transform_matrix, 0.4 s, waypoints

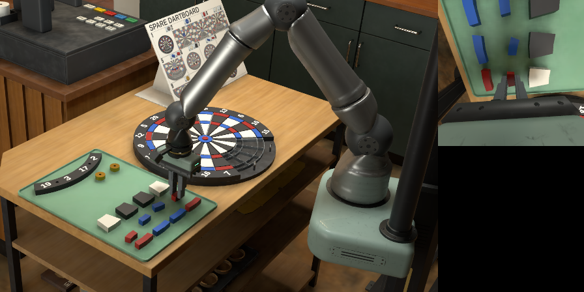R 496 107 30, 0 0 -100, 95 -32 0, 15. Base. Camera 75 1518 1029, 19 -84 -50, -96 -26 7
matrix: 0.325 0.946 -0.002 0.496 0.946 -0.325 0.000 0.107 0.000 -0.002 -1.000 0.030; gripper: 0.015
base: 0.000 0.000 0.000

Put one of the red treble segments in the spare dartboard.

matrix: 0.324 0.946 -0.002 0.488 0.946 -0.324 0.000 0.084 -0.001 -0.002 -1.000 0.069; gripper: 0.000
